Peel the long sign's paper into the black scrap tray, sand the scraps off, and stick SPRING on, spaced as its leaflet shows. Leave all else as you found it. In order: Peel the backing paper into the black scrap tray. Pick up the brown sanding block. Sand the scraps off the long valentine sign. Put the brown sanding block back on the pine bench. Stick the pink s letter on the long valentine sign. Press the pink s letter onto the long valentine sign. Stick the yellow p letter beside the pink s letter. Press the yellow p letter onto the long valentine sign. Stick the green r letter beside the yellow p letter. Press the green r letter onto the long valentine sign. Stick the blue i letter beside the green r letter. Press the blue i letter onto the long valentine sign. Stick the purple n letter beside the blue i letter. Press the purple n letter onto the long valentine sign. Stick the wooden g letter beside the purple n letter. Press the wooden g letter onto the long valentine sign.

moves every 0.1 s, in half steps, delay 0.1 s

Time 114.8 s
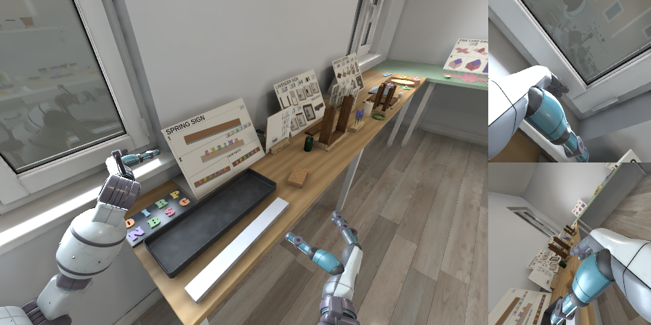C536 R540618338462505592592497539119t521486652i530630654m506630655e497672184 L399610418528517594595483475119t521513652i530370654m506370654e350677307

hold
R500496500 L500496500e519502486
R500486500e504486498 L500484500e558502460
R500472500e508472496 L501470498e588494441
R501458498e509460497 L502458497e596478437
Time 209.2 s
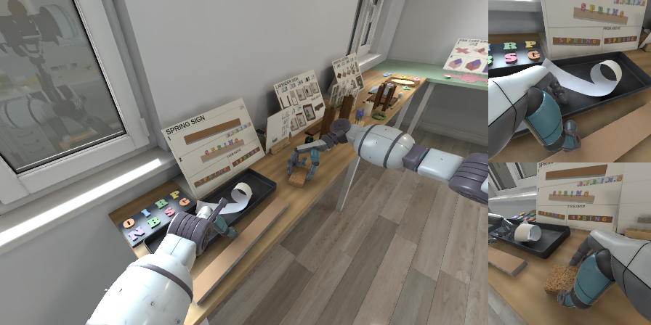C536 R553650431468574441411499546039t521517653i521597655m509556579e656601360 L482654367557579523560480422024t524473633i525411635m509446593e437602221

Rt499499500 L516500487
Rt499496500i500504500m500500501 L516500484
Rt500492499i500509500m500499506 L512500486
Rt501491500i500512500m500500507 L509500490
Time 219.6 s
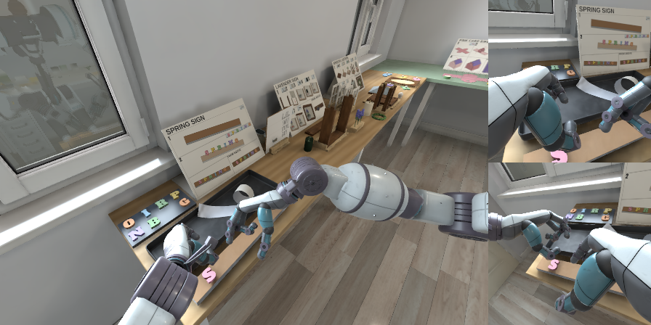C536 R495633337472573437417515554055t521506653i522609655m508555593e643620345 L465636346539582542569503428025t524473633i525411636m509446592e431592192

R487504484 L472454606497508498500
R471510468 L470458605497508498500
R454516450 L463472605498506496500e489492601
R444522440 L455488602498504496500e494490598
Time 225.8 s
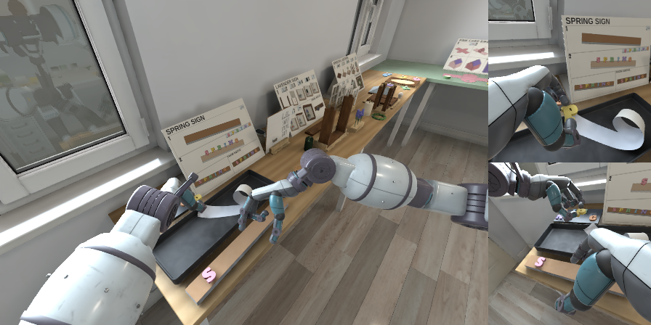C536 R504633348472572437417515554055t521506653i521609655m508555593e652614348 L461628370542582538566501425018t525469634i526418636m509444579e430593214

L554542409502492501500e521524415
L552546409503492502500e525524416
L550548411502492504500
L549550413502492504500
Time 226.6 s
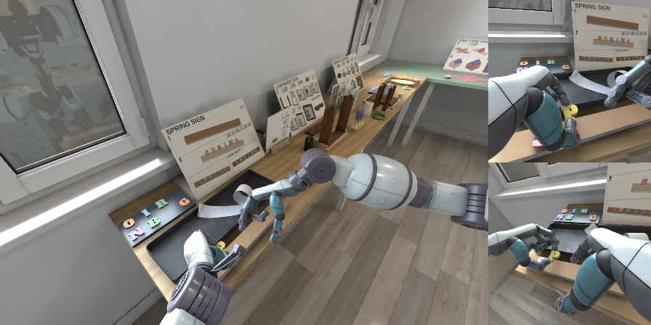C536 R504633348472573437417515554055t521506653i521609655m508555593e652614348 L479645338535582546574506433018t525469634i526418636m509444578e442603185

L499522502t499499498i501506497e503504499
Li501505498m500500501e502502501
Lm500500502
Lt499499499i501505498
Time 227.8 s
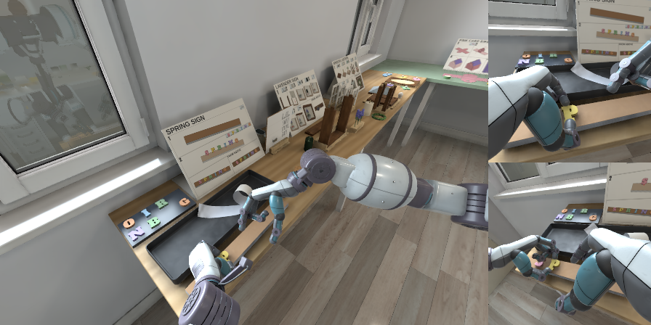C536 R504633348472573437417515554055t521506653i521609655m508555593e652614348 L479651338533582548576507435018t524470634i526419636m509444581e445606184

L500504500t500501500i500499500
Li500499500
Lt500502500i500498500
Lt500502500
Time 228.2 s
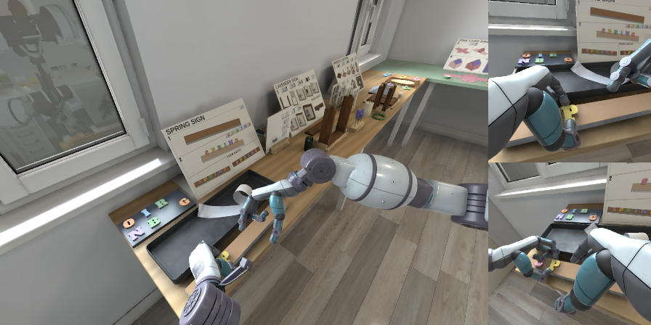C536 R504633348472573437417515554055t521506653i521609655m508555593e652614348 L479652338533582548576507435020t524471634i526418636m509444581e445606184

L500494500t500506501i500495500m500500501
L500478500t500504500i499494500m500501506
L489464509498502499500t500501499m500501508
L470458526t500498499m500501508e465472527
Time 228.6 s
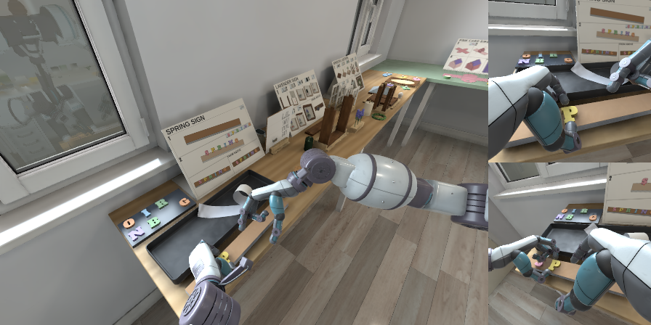C536 R504633348472573437417515554055t521506653i521609655m508555593e652614348 L479649338533582548576507435027t524476634i526412636m509445585e444605185

R491504492 L447462546497506498500t500497499m500500506
R477510477 L428472560495508497500t500498500i500500499
R462514460 L416480571496508495500
R450518445 L412484573496508495500m500500501
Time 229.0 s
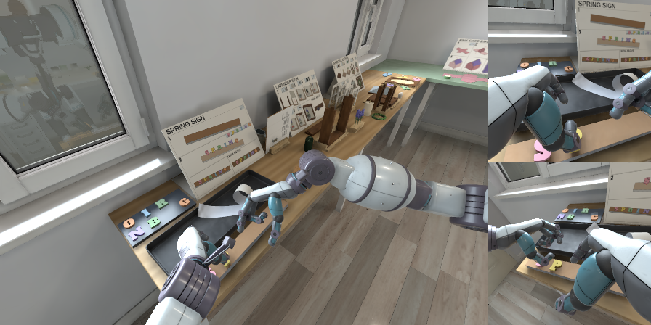C536 R501634345472573437417515554055t521506653i521609655m508555593e649617346 L468642347536582544573504432025t524473633i525411635m509446592e435598195

R448522438 L414486574496508495500e462464566
R452528443 L412490576498506496500e466466569
R465532459 L416496574498506496500
R478536475 L421502570
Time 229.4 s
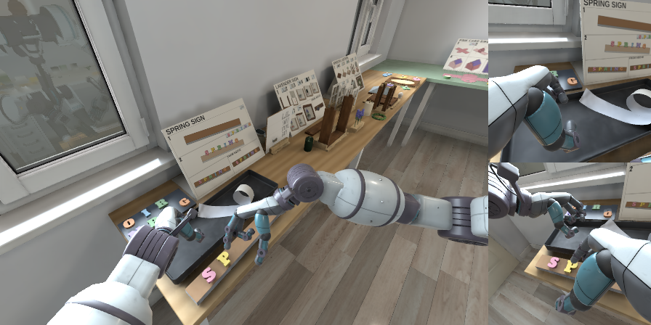C536 R491639333473573437417515554055t521506653i521609655m508555593e639624341 L451640363541582540569500428024t524473633i525411635m509446593e429591209

R490530491 L424506569500502500500
R498524496 L428514567
R501512498 L431518567e500492568
R501512498 L431520567
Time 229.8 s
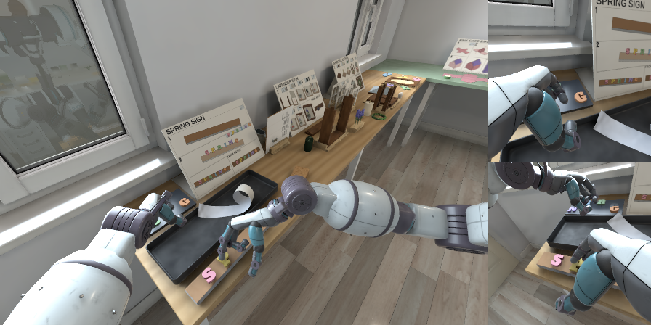C536 R489644331472573437417514554055t521506653i522609655m508555593e639625339 L436642377543582538568498426024t524473633i525411635m509446593e428589223

R499512497499500497500i499500499 L432522565
R499512497 L436524563
Ri498501499 L443524553
L455524542
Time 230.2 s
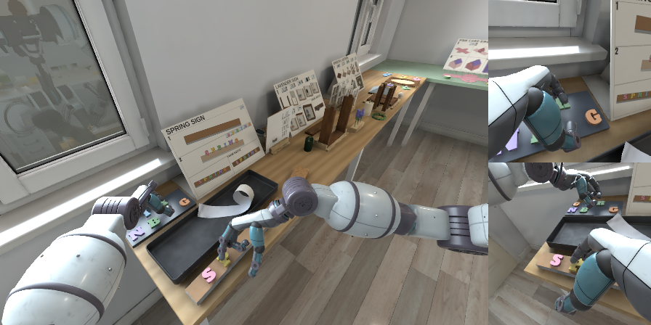C536 R489644331471573438417513555055t521506653i523608654m508555593e639625339 L422646390543582538568498426024t524473633i525411635m509446593e429588237

Ri497502500 L466524533
L476520525
L482514517
Ri496502500
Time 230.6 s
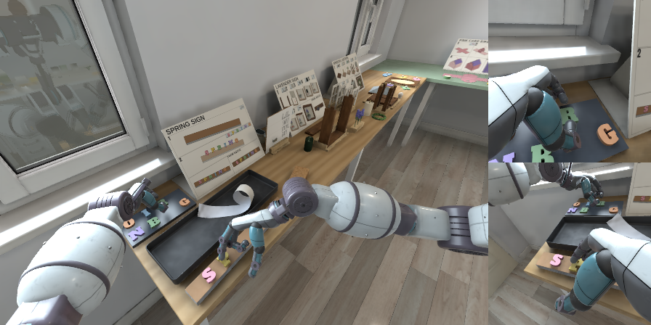C536 R489644331471573438417513554055t521506653i523609654m508555593e639625338 L416650396543582538568498426024t524473633i525411635m509446593e431589244

hold
hold
hold
hold
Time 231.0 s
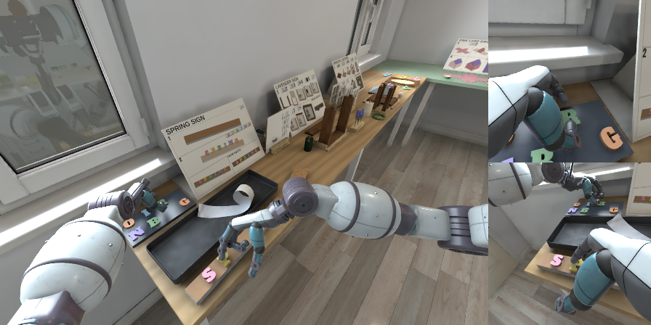C536 R489644331471573438417513554055t521506653i522609655m508555593e639625338 L415650397543582538568499427024t524473633i525411635m509446593e432589244

L499502502
hold
L499502502
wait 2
Ri496503500 L498506503
L498514503
L499520502
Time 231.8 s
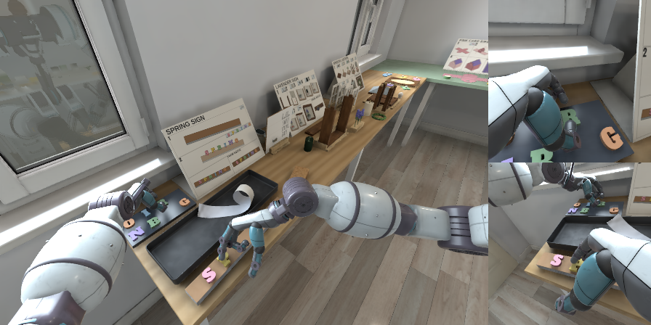C536 R489644331471573438417513554055t521506653i521609655m508555593e639625338 L415651397542582538568499427024t524473633i525411635m509446593e432589245

Ri497503499 L499522502
L499516502
L499510502
L497508501
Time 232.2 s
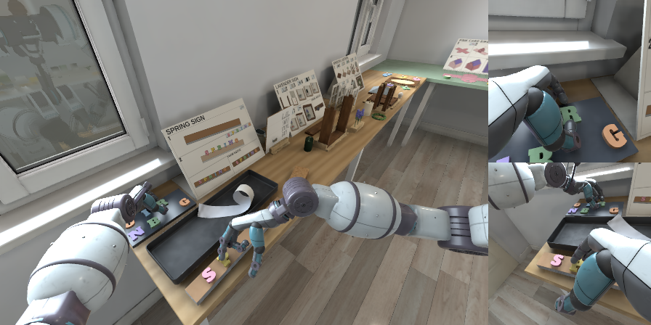C536 R489644331471573438417513554055t521506653i521609655m508555593e639625338 L415654397543582538568499427024t524473633i525411635m509446593e433590246

Ri497504499 L499506502
Li500503500
Ri497503499 Li500505500
hold
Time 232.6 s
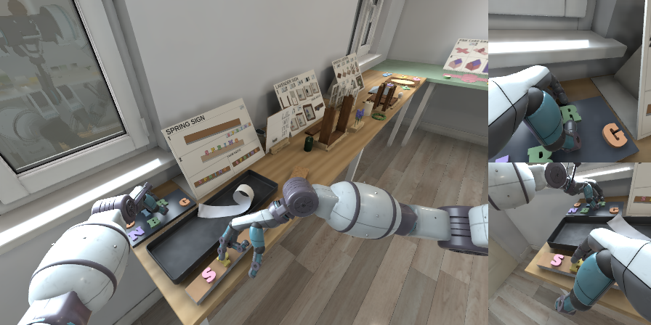C536 R489644331471573438417513554055t521506653i521609654m508555593e639625338 L415655397542582538568499427024t524473633i525413635m509446593e433590246

Li501505500
Li501504500
Ri497503500 Li501504500
Li500504500
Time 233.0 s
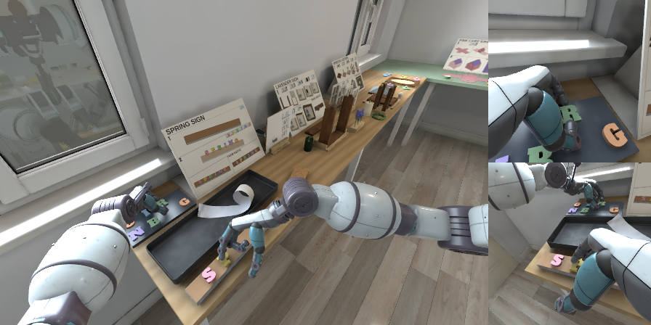C536 R489644331471573438417513554055t521506653i521609654m508555593e639625339 L415655397542582538568499427021t524473633i526418635m509446593e433590246

Lt500499500i499500500
L499504502t500496499i500502499m500500499
Lt500494499i501504498m500501496
L499506502t500493498i501506497
Li501506498m500500496
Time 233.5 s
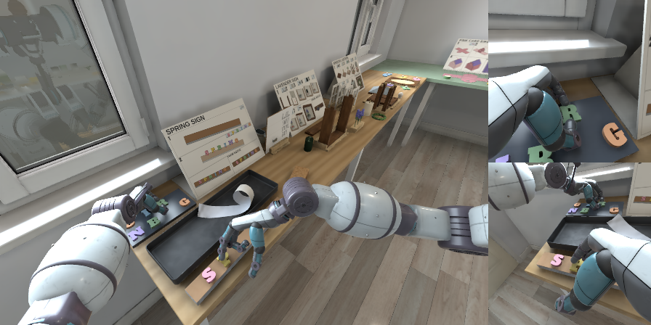C536 R489644331471573438417513554055t521506653i521609655m508555593e639625339 L416655397542582538568499427018t525471634i526419635m509446590e433590245

Lm500500496
Lm500500496
Lt499496498m500500496
hold
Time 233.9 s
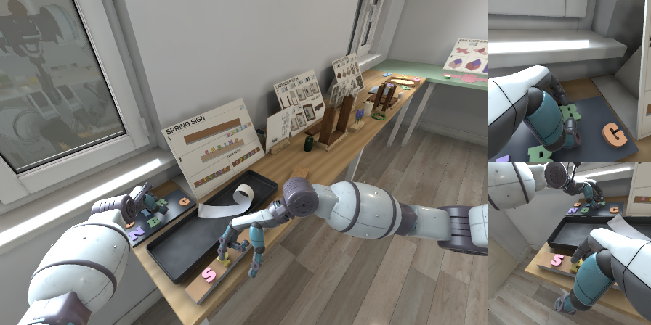C536 R489644331471573438417513554055t521506653i521609655m508555593e639625339 L415655397542582538568499427017t525469634i526418635m509446585e433590246

Lm500500496
R502504501i498503499 L499502502
R504488505 L499494502m500500497
R512468515 L505482496m500499498
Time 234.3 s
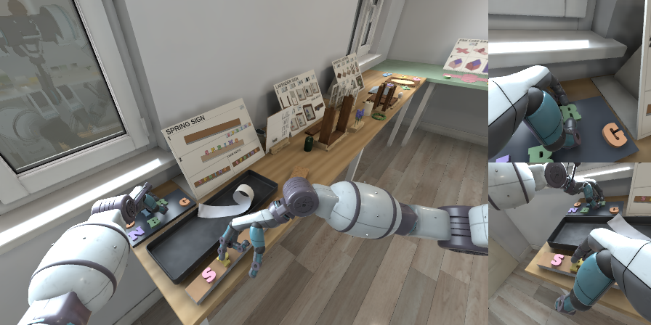C536 R489643331472573438417514554056t521506653i520611654m508555593e639625339 L415654397543582538568499427017t525469634i526418636m509446581e433590245

R526450532i500499500 L515468486
R546454553i501498501 L533464469
R564472570i502497501 L547466455m500499499
R574486584 L561470442
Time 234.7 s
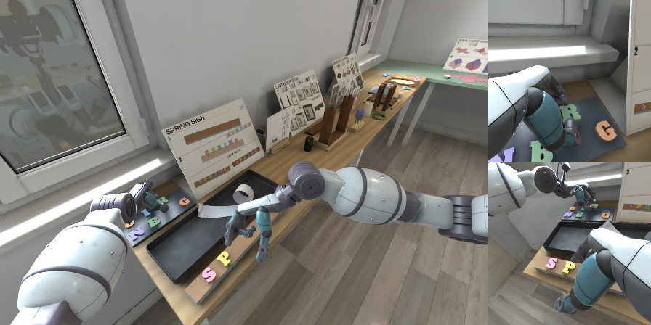C536 R498635341472573438417515554056t521506653i520610655m508555593e646619345 L421648391542582539568499427018t525469634i526418636m509445580e430590237

R576492588 L570472432e486502421
R570492579 L579478426e490502418
R558492564 L583480423e494502419
R540494544 L586482426e502508426
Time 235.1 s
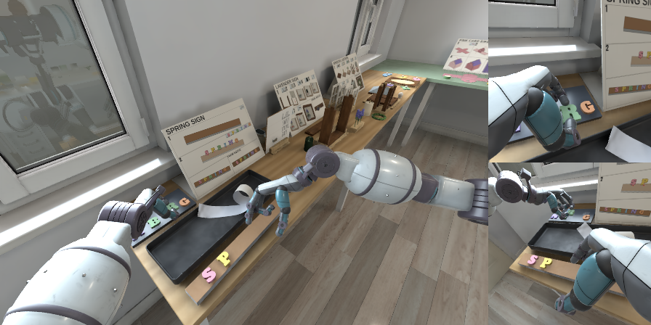C536 R512633357472573437417515554055t521506653i521609655m508555593e659610349 L436642377541582539569500427018t525469634i526418636m509444579e429591220

L589486430500500500500e507512432
R504502505 L596494437500498500500e513520441
L600500442502498501500e520526449
L607508449503498502500e530538460
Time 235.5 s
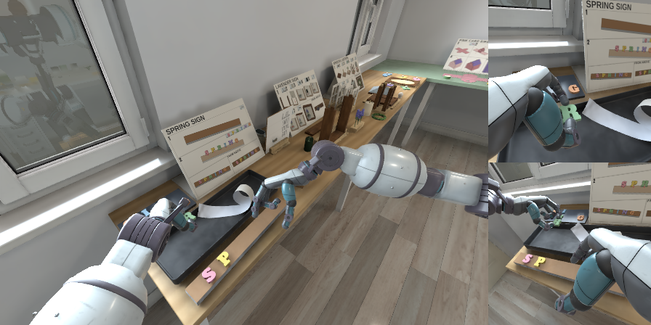C536 R514633360472573437417515554055t521506653i521609655m508555593e661608350 L455640363540582541570501429018t525469634i526418636m509444579e431595208

L607510456503496502500e537546467
L609514460503496502500e544552474
L611516461504496505500e552554477
L602522463504496505500e552554480
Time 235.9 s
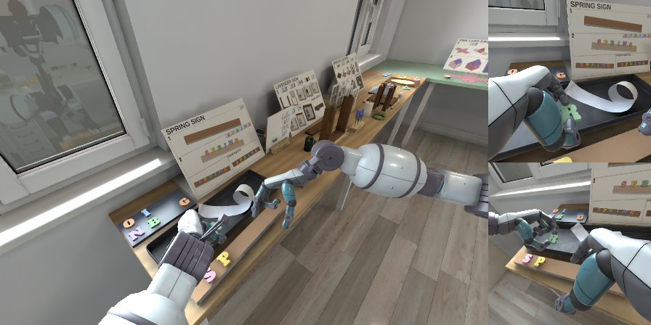C536 R514633360472573437417515554055t521506653i521609655m508555593e661608350 L476642355536582544572505431018t525469634i526418636m509444579e440605201

L589528468504496505500e553550483
L563536478e543540486
L531534490502498501500e527524492
L507530497
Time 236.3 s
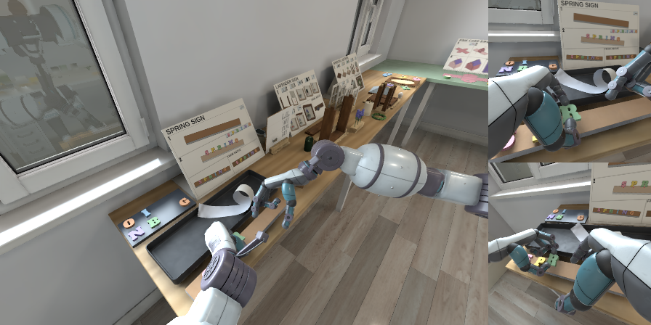C536 R514633360472573437417515554055t521506653i521609655m508555593e661608350 L489648350533582547574509433018t525469634i526418636m509444579e449613198

hold
hold
L500500500
hold
Lt498497498
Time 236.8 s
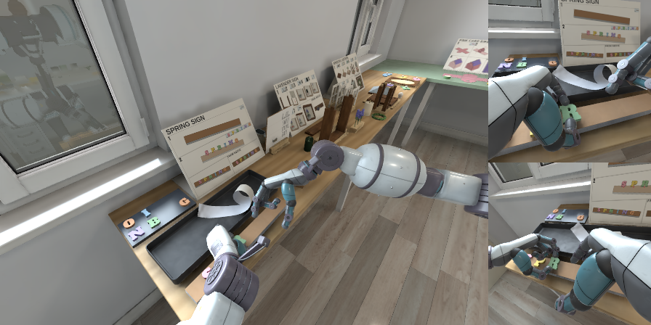C536 R514633360473573437417515554055t521506653i521609655m508555593e661608350 L489650350533582547574509433018t525469634i526418636m509444579e449614198

hold
L501500498
hold
hold
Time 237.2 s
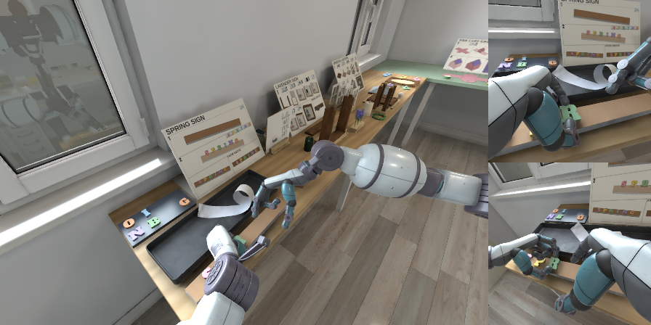C536 R514633360473573437417515554055t521506653i521609655m508555593e661608350 L489650350533582547574509433018t524469634i526418636m509444579e449614198

hold
L500504500500496500500
L503510499500494500500
L504512498500494500500
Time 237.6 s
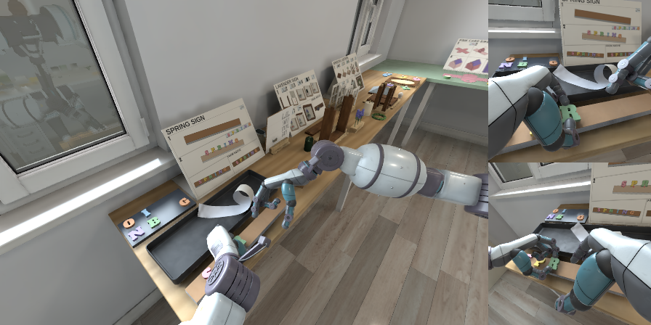C536 R514633360473573437417515554055t521506653i521609655m508555593e661608350 L490651350532582548575508435018t524469634i526418636m509444579e451615198

L503510499t500498499i501506497
L500508500t500499499i500502499
L500506500t500501500i500499500
hold
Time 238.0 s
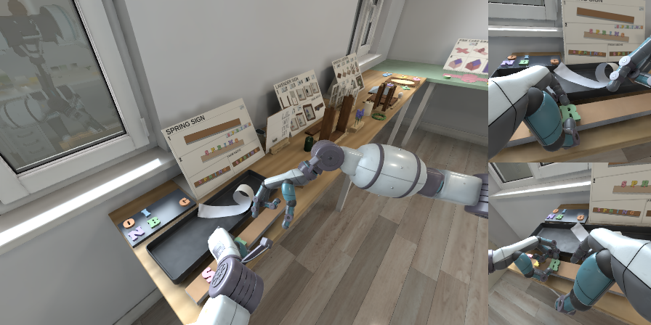C536 R514633359472573437417515554055t521506653i521609655m508555593e661608350 L490652350531582548576509436018t524469633i526417636m509444579e452616197

Lt500502500i500499500
Li500499500
L500502500t499504501i499497500
L500490500t499506501i499493500m500501504
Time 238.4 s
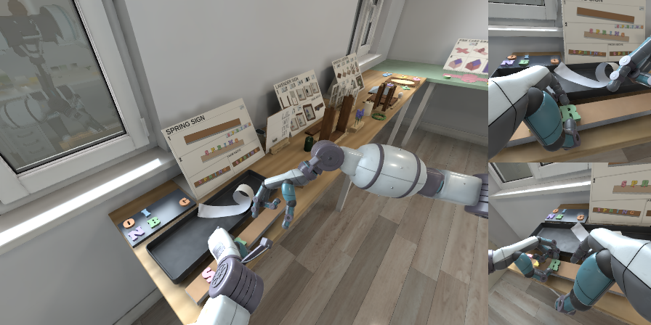C536 R514633360473573437417515554055t521506653i521609655m508555593e661608350 L490652350531582548576509436020t524471633i526416636m509444579e452616197

R497500498 L497474501t499506500i499492499m500501508
R486504485 L479460505t500503499i499495499m500502509
R471512468 L454456510498500499500t501498500i500500499m500500509e460464509
R455518448 L424460516498500496500i500502500m500500506
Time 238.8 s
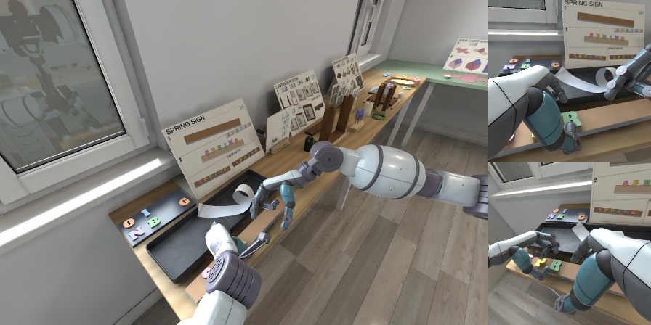C536 R512634357472573437417515554055t521506653i521609655m508555593e659610349 L486645351531582548576508436028t524476633i525409635m509446589e448613199

R445522439 L403468519496500495500t500497500
R447526443 L391476518494500494500m500500502
R456530451 L390474520496500495500
R472534467 L391474523496500495500e451442508
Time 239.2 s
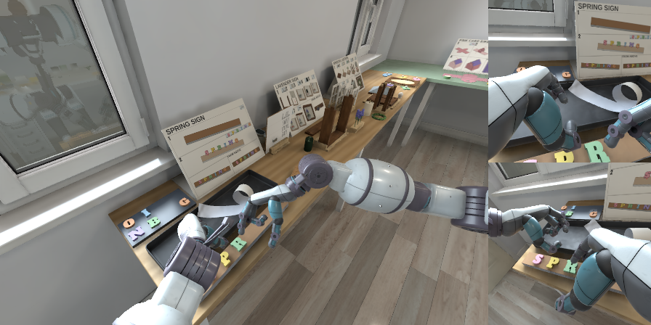C536 R501639345473573437417516554055t521506653i521609655m508555593e650617345 L465639355534582546577504436024t524473633i525411635m509446592e438602200

R485536480 L392478524496500495500e455444513
R494526494 L393484529498500496500e463454519
R498518499 L398494533498500496500
R502512501 L404502539
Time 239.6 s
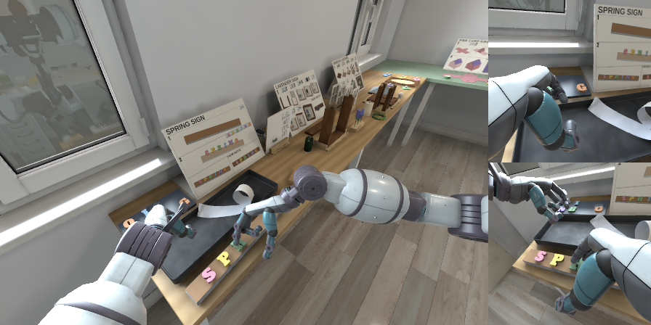C536 R499644343472573437417515554055t521506653i522608655m508555593e648619343 L444636360537582543576499435024t524472633i525411635m509446593e430593204

R501512498 L410510543498500499500
R501512498 L418522546
Ri498502499 L420526550e495494550
L422530551e497496554
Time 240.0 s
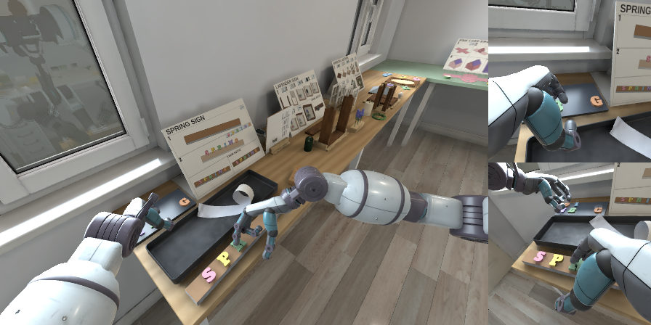C536 R499644343471573438417513554054t521506653i523608655m508555593e649620342 L427640369539582542576498435024t524472633i525411635m509446593e428590213

Ri497503499 L424528552e500498558
L430532550e504502558
Ri497503500 L436528548e504500558
Ri497503500 L449526540e506500552
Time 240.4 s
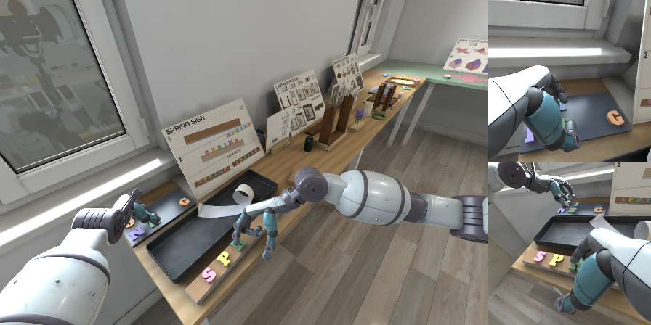C536 R499644343471573438417513554055t521506653i522608654m508555593e649620342 L412645380539582542576498435024t524472633i525411635m509446593e428589225

L462524535e507502543
Ri496504500 L472518527e508502534
L479518520e506504526
L487510513e504502515
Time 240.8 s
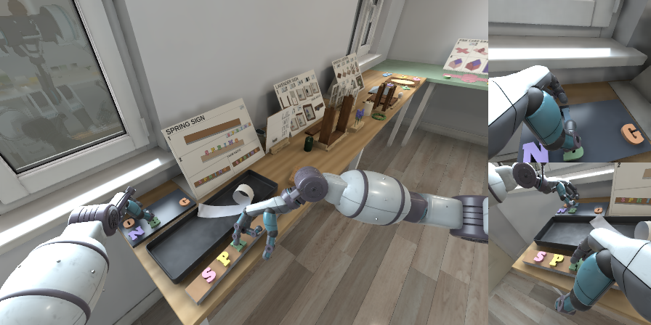C536 R499644343471573438417513554055t521506653i522608655m508555593e649620342 L405649386538582543576498435024t524472633i525411635m509446593e429589233

Ri497505499 L496506507500498500500e501502506
L499500502
hold
hold
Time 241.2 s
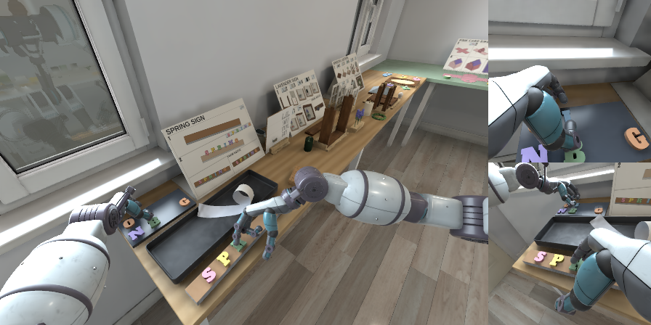C536 R499644343471573438417513554055t521506653i522608655m508555593e649620342 L405650386538582543576498435024t524472633i525411635m509446593e429590234

hold
L499502502
Ri496505499 L498504503
hold
Ri496506499 L499502502
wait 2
Ri497506499 L499506502
